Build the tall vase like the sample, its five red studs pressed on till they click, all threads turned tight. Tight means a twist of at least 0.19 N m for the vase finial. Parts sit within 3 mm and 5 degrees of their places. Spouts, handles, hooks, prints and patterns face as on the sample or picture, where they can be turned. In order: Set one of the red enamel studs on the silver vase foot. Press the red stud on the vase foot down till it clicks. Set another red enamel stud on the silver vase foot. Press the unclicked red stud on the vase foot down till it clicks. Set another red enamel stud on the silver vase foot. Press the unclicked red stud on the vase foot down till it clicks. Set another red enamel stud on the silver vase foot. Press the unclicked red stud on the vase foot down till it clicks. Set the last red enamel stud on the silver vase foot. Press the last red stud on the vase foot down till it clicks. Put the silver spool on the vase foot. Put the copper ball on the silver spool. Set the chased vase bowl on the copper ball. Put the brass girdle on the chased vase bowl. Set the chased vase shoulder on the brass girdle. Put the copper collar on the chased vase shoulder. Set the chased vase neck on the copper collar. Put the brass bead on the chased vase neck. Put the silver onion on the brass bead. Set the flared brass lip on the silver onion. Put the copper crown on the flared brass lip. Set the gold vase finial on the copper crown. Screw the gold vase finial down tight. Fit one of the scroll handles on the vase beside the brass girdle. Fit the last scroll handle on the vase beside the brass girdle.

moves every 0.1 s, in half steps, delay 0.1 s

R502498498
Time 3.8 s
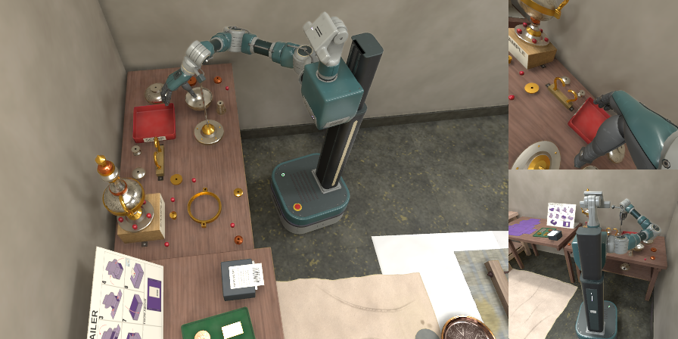C559 R425793512499600500406499467096t515488623i521606624m504606625r487607622l472604602e478782589

R500486500
R498464500
R496438502
R492420504
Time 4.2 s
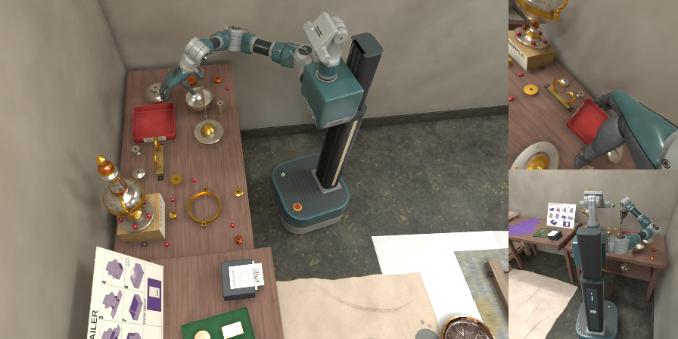C559 R424786512499600500406499467096t515488623i521606624m504606625r487607622l472604602e477779587

R488408507
R488402505
R488402505
R490406505
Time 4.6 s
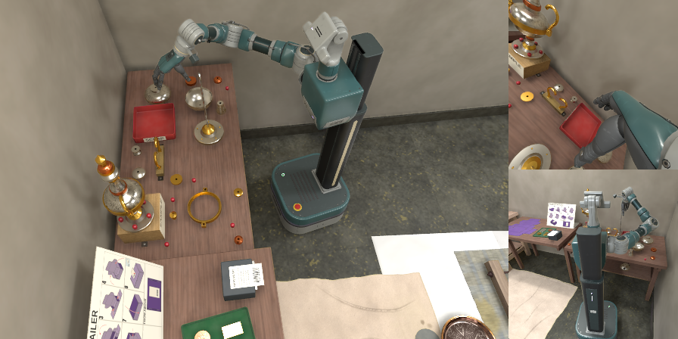C559 R421766514500600500406499467096t515488623i521606624m504606625r487607622l472604602e475768581

R492422504e503442482
R494442502e505452490
R498464502
hold
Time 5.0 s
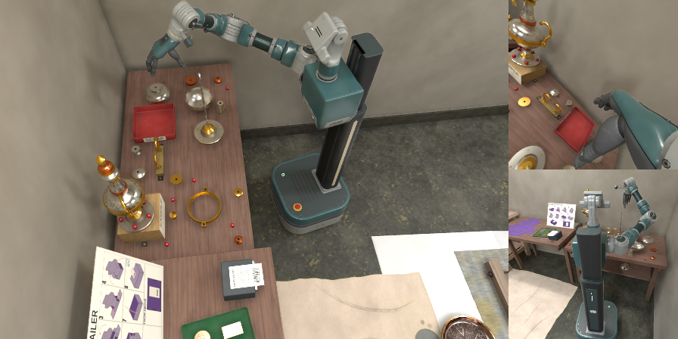C559 R419753515500600500406500467096t515488623i521606624m504606625r487607622l472604602e475758578

R502496500
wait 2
R504500498
hold
R506500496
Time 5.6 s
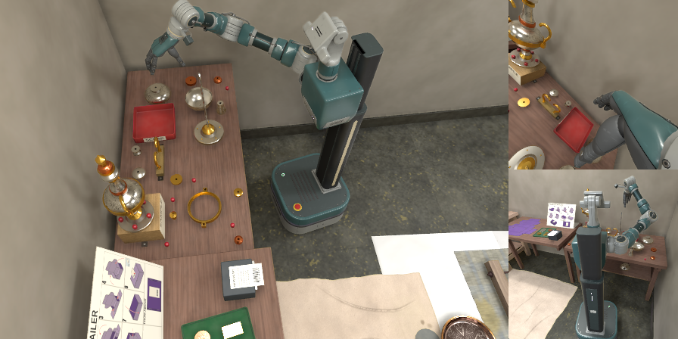C559 R419753515499600500406499467096t515488623i521606624m504606625r487607622l472604602e475758578

hold
hold
hold
B500501500
B502508497
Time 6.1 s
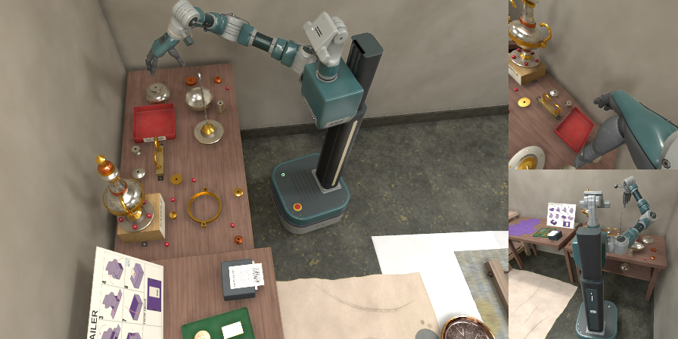C559 R419753515499600500406499467096t515488623i521606624m504606625r487607622l472604602e475758578

B506519493
B511533487
B515544484
B517553481
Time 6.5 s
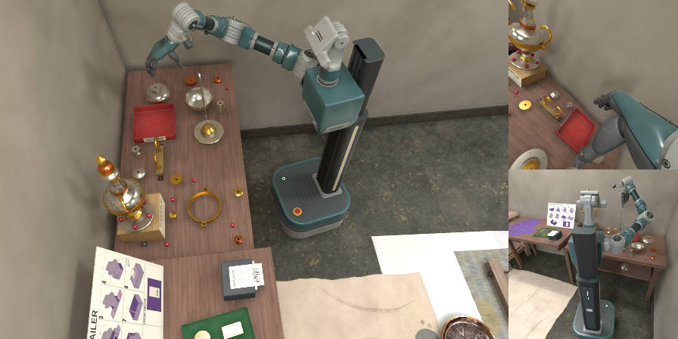C559 R420753507499600500405499470096t515488623i521606624m504606625r487607622l472604602e477758568

B519558479
B520560477
B520559477
B518556478
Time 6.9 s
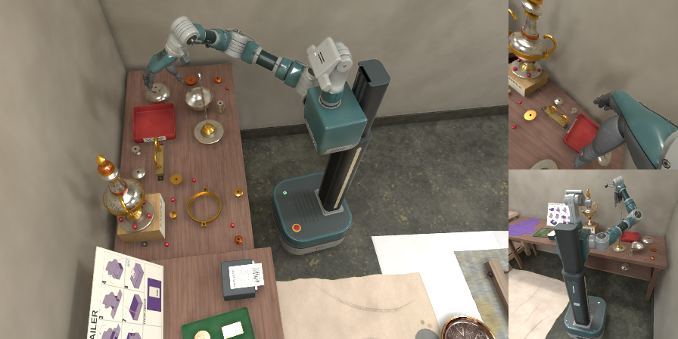C559 R420753491499600500403499476096t515488623i521606624m504606625r487607622l472604602e481758548

B516550481
B513541485
B509529489
B505516493
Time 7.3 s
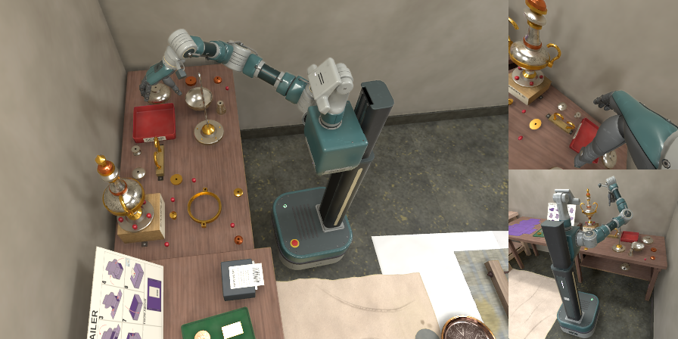C559 R419753479499600500402499481096t515488623i521606624m504606625r487607622l472604602e483758534

hold
hold
hold
hold
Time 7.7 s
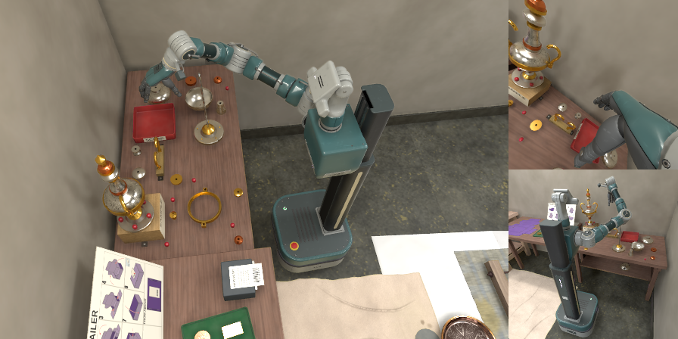C559 R419753480499600500402499482096t515488623i521606624m504606625r487607622l472604602e483758534

hold
hold
hold
hold
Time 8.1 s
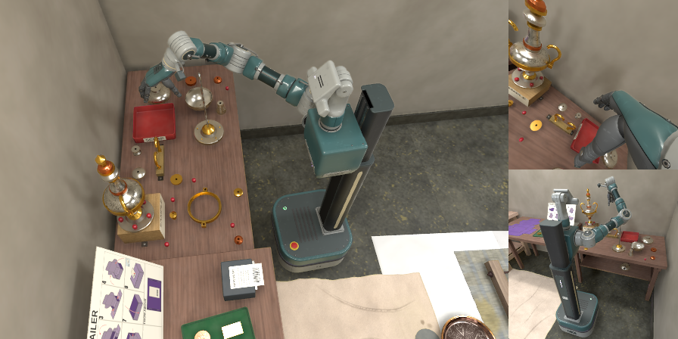C559 R419753479499600500402499482096t515488623i521606624m504606625r487607622l472604602e483758533

hold
hold
R502498496498500500500
R500498492494502502500
R499498488490502505500
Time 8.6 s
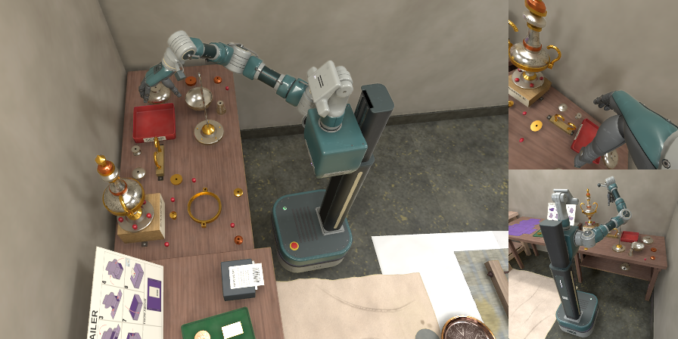C559 R419753478499600498402499482096t515488623i521606624m504606625r487607622l472604602e483758533

R499498486486502505500e505504512
R499496484484504505500e507502514
R497494482480504505500e507502514
R497494478474504506500e505508514
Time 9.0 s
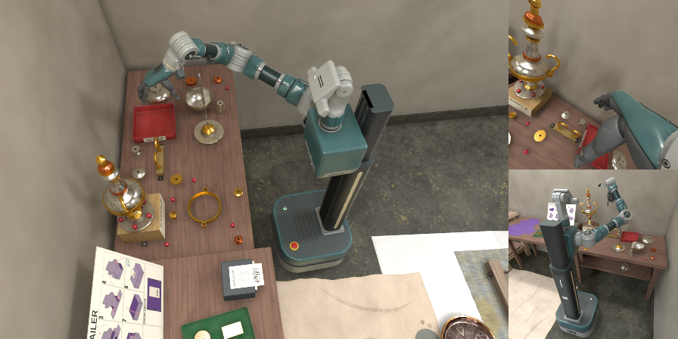C559 R417752475495599486401493485096t515488623i521606624m504606625r487607622l472604602e484759535

R499492476470506504500e509510519
R498490474466506504500e511512523
R500488470462506504500e511510523
R502486468458506503500e514512525
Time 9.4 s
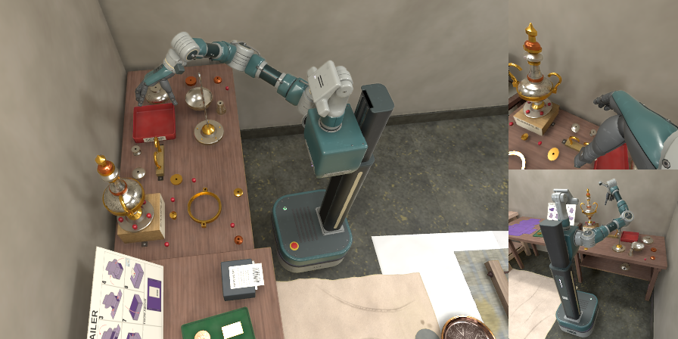C559 R416750469491592463401487491096t515488623i521606624m504606625r487607622l472604602e486761540

R506482468454506501500e516512527
R510476469450506497500e516514527
R512472469446506495500e520514531
R516468471443504493500e520512529
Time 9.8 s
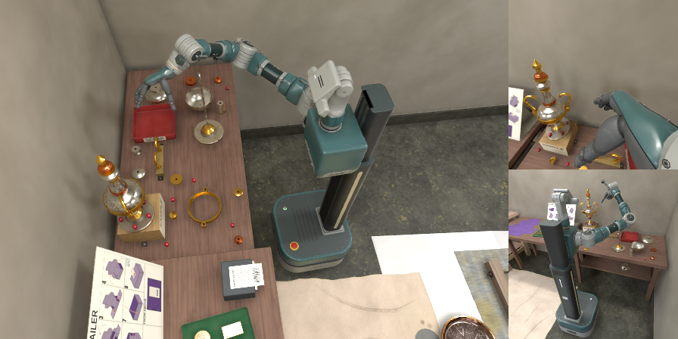C559 R418745461490573433401487500096t515488623i521606624m504606625r487607622l472604602e490763545

R521464475439504490500e522516531
R525458480433502484500e524516533
R527456486431500480500e526514532
R530452494429500478500e528514532
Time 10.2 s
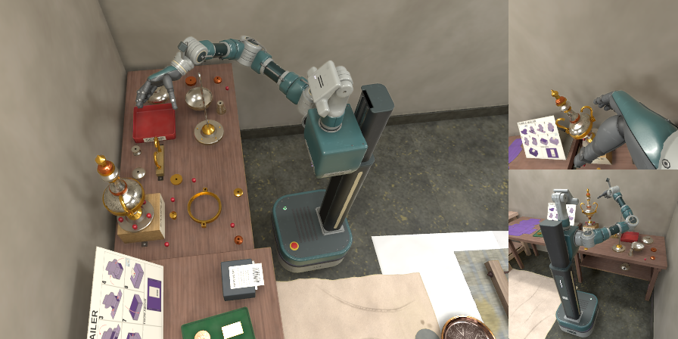C559 R422737456495541409400498505096t515488623i521606624m504606625r487607622l472604602e494765550

R530448502424498475500e530520534
R533444512420496469500e532518534
R532444524416492465500e536518536
R532446534411488459500e536514532
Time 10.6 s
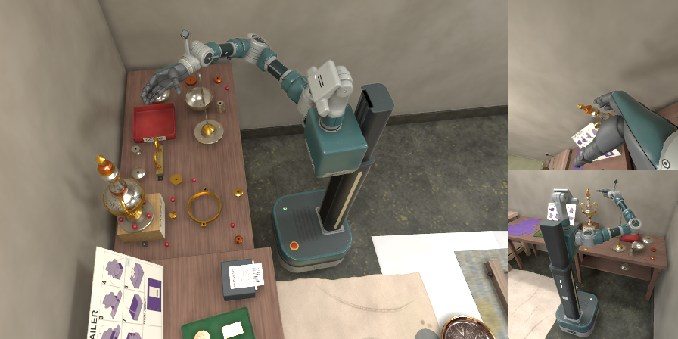C559 R429722458500478403403523495096t515488623i521606624m504606625r487607622l472604602e502769559

R529448544409486453500
R523452549409480449500
R517458549409474445500
R509470546412470441500
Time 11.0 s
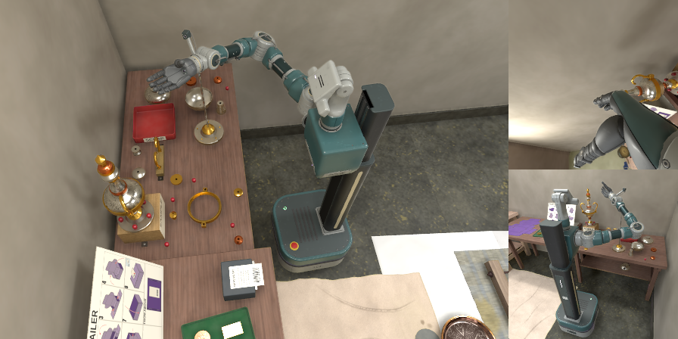C559 R433710471492423437420542458096t515488623i521606624m504606625r487607622l472604602e508771564

R504478538414466441500e510508507
R498488528418460441500e502508502
R493492516420456441500e496508498
R489498511420452439500e492500493
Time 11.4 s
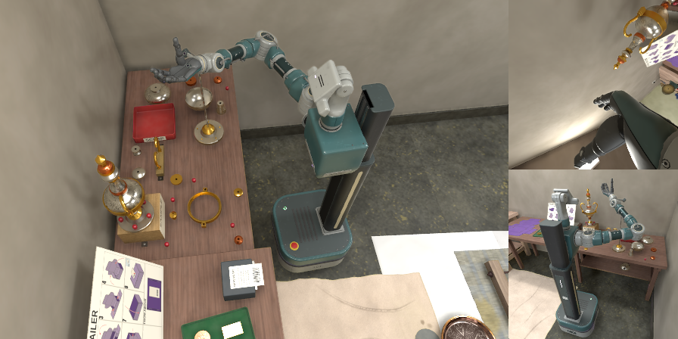C559 R430706480463408485456532416096t515488623i521606624m504606625r487607622l472604602e510772565

R485500509416450437500e492500494
R483496515410450437500e490500493
R478492529402454438500e492498494
R477488551402466444500e500492500
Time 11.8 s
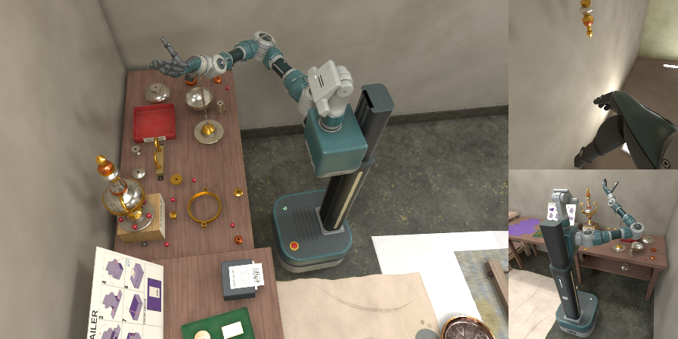C559 R424707485424437518495479402096t515488623i521606624m504606625r487607622l472604602e507771564

R479484575413486451500
R484490593427504458500
R490498601442516461500
R496508604452522463500
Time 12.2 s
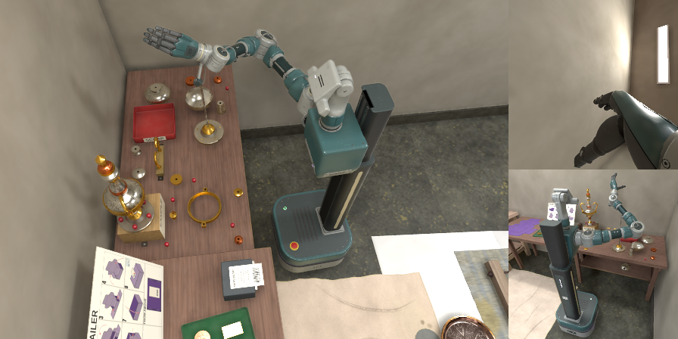C559 R419707505410482540482433428096t515488623i521606624m504606625r487607622l472604602e510768565

R504520602460524460500
R512532593467524456500
R519540581473520454500
R522548567475514451500
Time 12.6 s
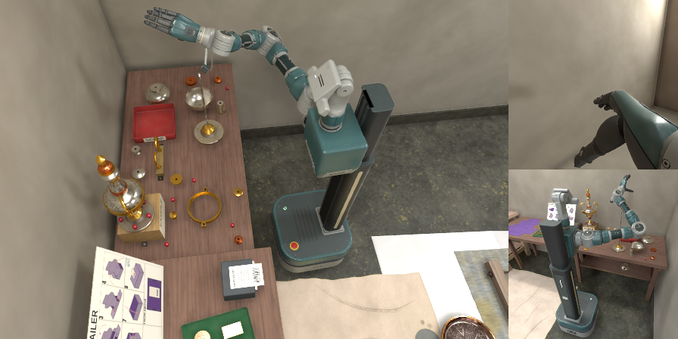C559 R421715527419521554449428452096t515488623i521606624m504606625r487607622l472604602e514766568

R523554553477508451500
R525558543479502451500
R526560530479496451500
R525558521479492453500
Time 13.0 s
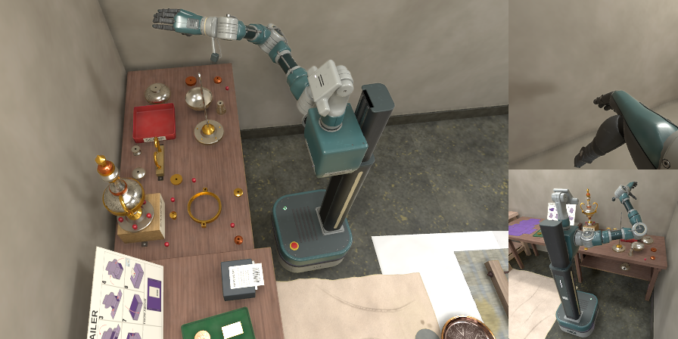C559 R426729537435557550425445464096t515488623i521606624m504606625r487607622l472604602e518766570

R523554511479488455500e506506504
R522550503477484457500e502508502
R520544497476482461500e498510500
R520538495476480465500
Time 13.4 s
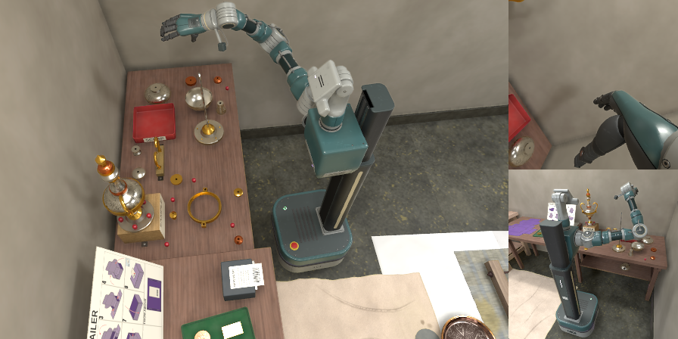C559 R431742538452582532414465463096t515488623i521606624m504606625r487607622l472604602e519767570

R517532491476480469500
R517526491476480473500
R517520489477480477500
R515516489477480479500
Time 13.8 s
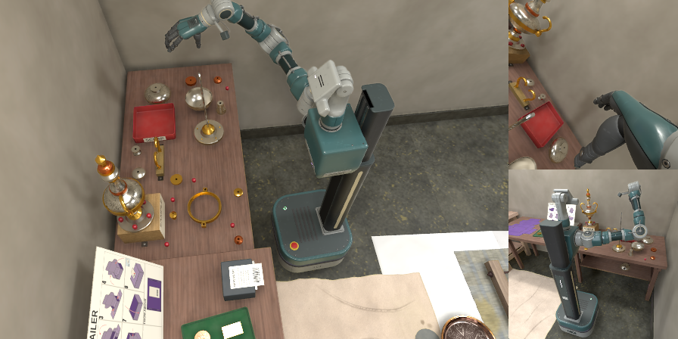C559 R434748536466593513414475456096t515488623i521606624m504606625r487607622l472604602e519768570

R515510489477482483500e494510498
R515506489479482485500
R513504491481484487500
R514500493483486491500
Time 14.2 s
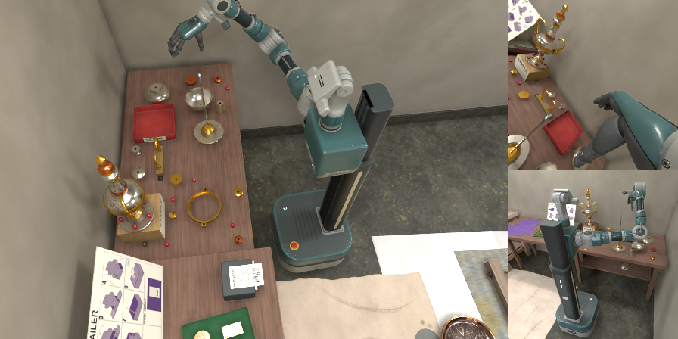C559 R437751533477597494418477448096t515488623i521606624m504606625r487607622l472604602e518769570

R514500493486488493500
R512498495486490493500
R510498495488492495500
R508498496492492496500
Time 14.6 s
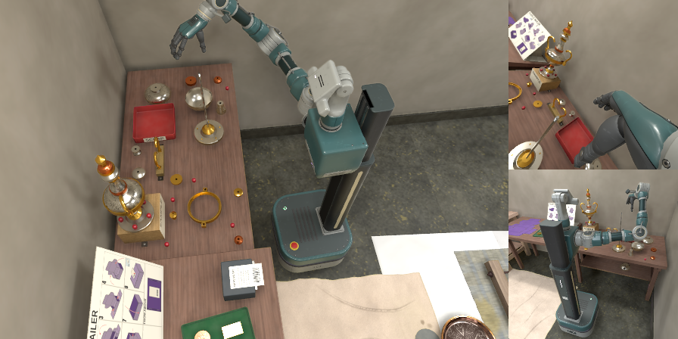C559 R440751532484597480421476443096t515488623i521606624m504606625r487607622l472604602e518770570

R506498498496494498500
R504498498498498498500
R504498496
hold
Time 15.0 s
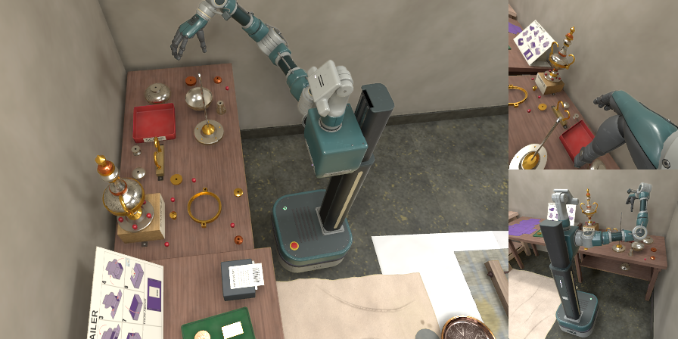C559 R440751531486596478423475442096t515488623i521606624m504606625r487607622l472604602e518770570

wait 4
R502496500
hold
hold
hold
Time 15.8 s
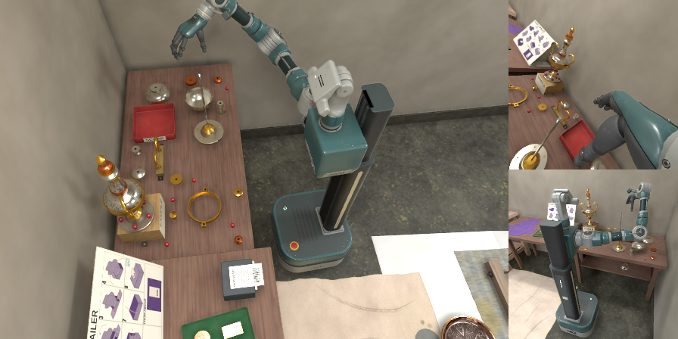C559 R440750531486597478422475442096t515488623i521606624m504606625r487607622l472604602e518770570

Rm500499500
Ri498500500m500488501r500494501l500499501
Ri496500500m500457488r500467498l502482507
Ri495500500m501442464r502438474l505451500
Rm502455454r502444453l507437474
Ri498500500m502479465r503468451l505456454
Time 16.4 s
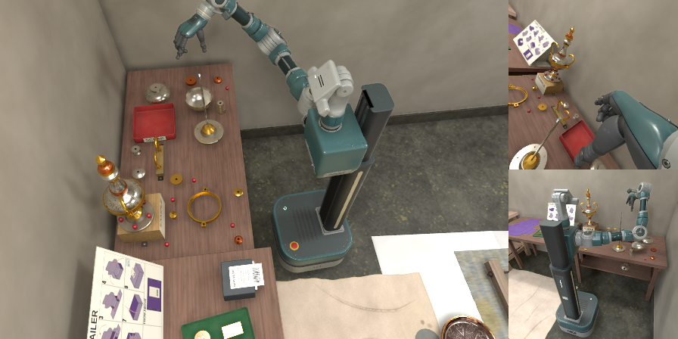C559 R440750532486596478422475442074t515488623i516605624m505549594r489547598l476555602e518770570

Rr502492471l503483458
Rm501498493r500499490
Rm500500495l501500496
R506508504500498500500t500505501i500495501r500501496l500501498
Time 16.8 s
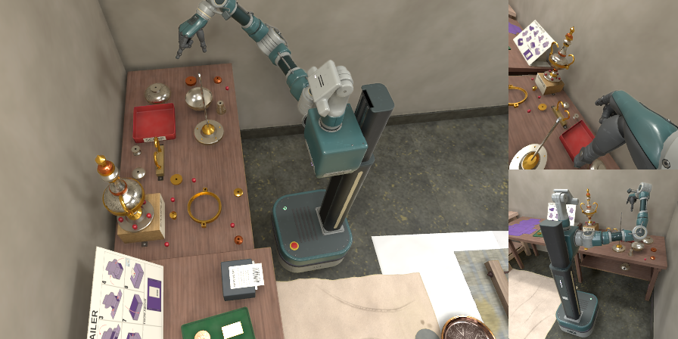C559 R440750532486596478422475442072t515488623i516605624m506543576r490539570l479538561e518770570

R511530517500498498500t500510501i500490501
R516554533502498496500t500512501i500489501
R523574547504496496500t500513500i500487500
R525586555504494494500t500512500i500487500
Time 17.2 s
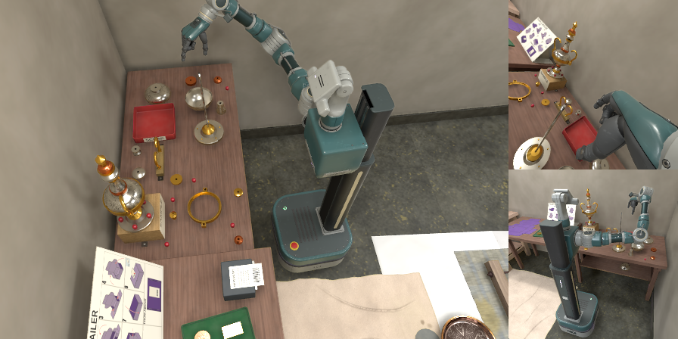C559 R443761538489597479423478440053t515501624i516593625m506544574r490540566l478540560e526773574

R528590558504494494500t499513500i499487500
R525592557504494494500t500514500i500487500
R525592557504494494500t500512500i500488500
R526592559504496494500t500510500i500490500
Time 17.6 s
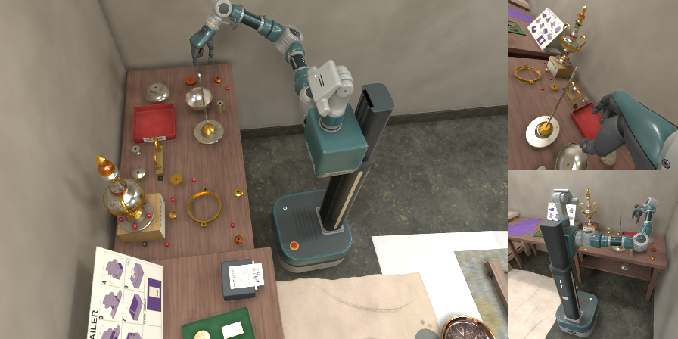C559 R448781551495598480425483436028t515516624i515576625m506544574r490540566l478540560e540774578

R526592559506496494500t500507500i500496500
R525592557506494494500t500502500i500497500
R525592557504494494500t500503500
R525592557504494494500i500496500l501500499
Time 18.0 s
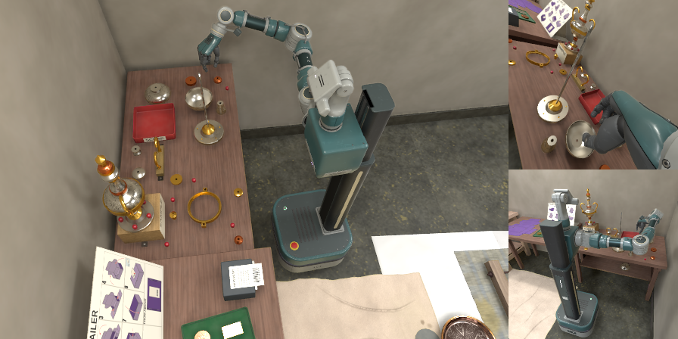C559 R454802564500599483427488432020t515522624i516571625m506544574r490540566l478540560e548772579

R526590559506496494500t500501500i499499500l501500500
R525590557506496494500t500503500i500497500
R527592556506494494500t500501500i500501500
R525592557506494494500t501500500
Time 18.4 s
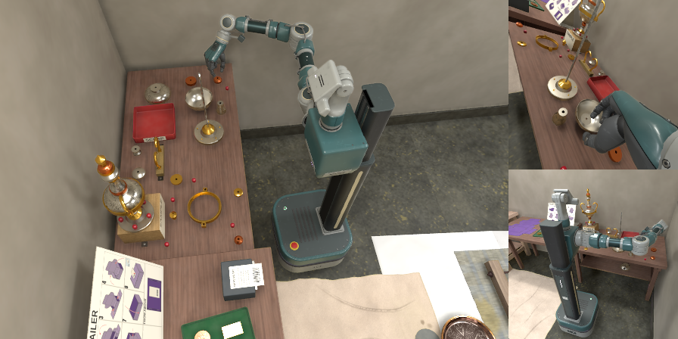C559 R458819575505599486429493430017t515524624i515569625m506544574r490540566l479540560e550772579

R523590557506494494500t500499500
R521580549506494496500
R518562539504496496500
R513538523
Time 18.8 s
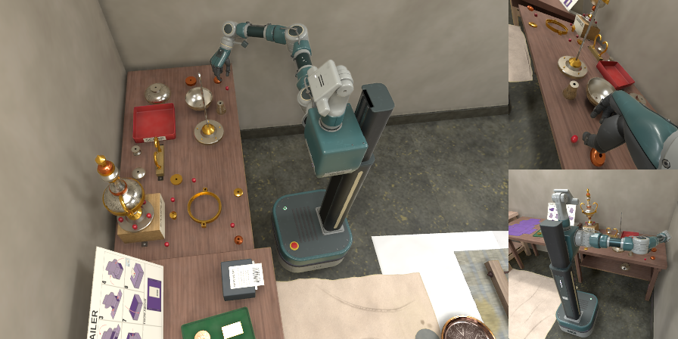C559 R463839588510599489432499427018t515524624i516570625m506544574r490540566l479540560e545774579

R509518509
R504502500502500500500
hold
hold
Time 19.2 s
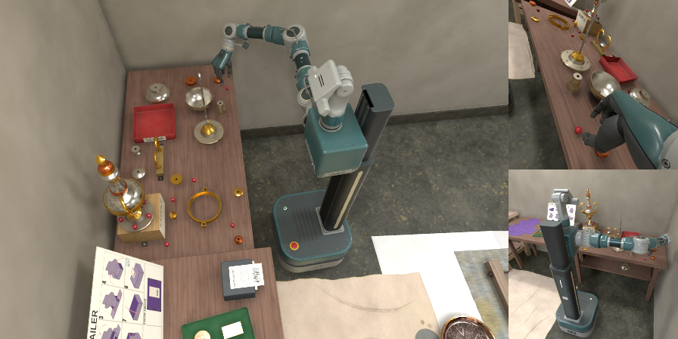C559 R464841589511599490432500426018t515524624i516570625m506544574r490540566l479540560e544775579

hold
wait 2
R504520498t500502500i500499500
R504544496t500506499i500495499m500500499r500500499l500500499
R506552494502498500500t500502500i500498500m500499500r499500500l500499500
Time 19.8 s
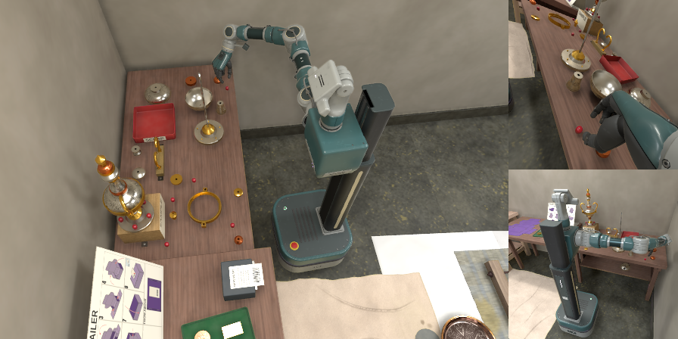C559 R465846589511599490432500426016t515526624i516569625m506544574r490540566l479540560e543775579

R506546494t500503499i500497499m500499500r500500499
R506534494t500498500i500501500m500500501r500500501
R504524496
R504518498i499501501
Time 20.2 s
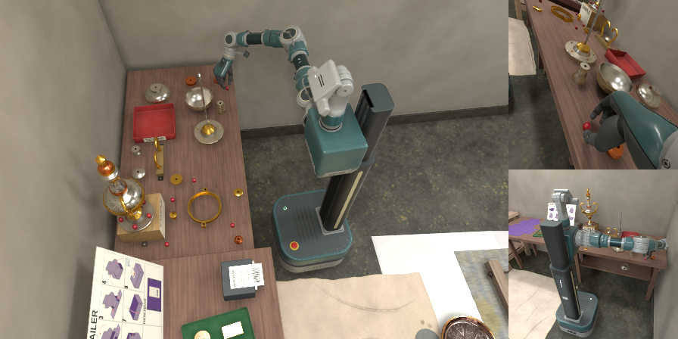C559 R465853588511599491433500426013t515527624i516567625m506543574r490540566l479539560e542776579

R504518496
hold
R502502498
hold
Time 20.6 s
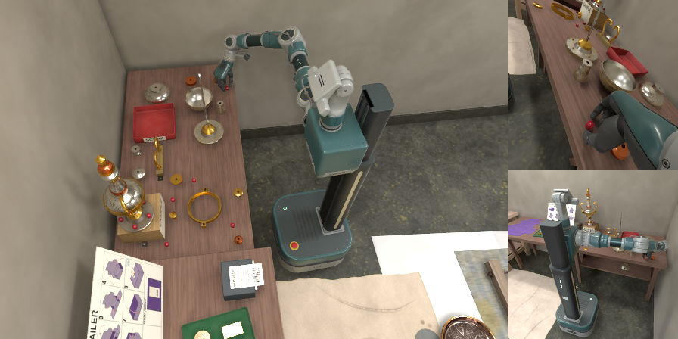C559 R465857588510599491433500426015t515526624i515568626m506543575r490540566l479539560e541777578

hold
hold
R502502498
R502504498
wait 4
Rt500500501
R502504498
hold
Ri500500499
hold
R502502498t500499500
R500500498t500503500i500499501
Rt500505500i500498501
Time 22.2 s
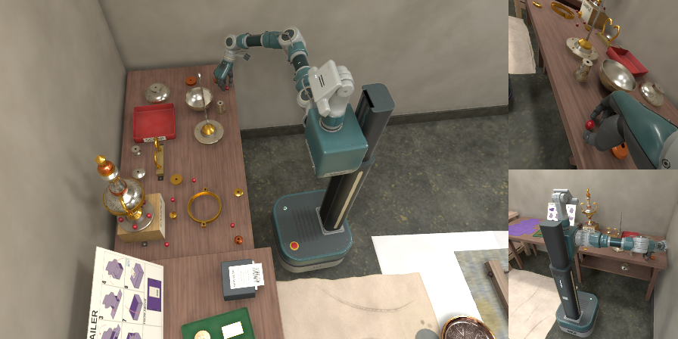C559 R465856588511599491433501426014t515527625i515568625m506543575r490540566l479539560e541777578

Ri500497501
Rt499506500i500494500
Rt499506500i500494500
Rt500506500i501493500
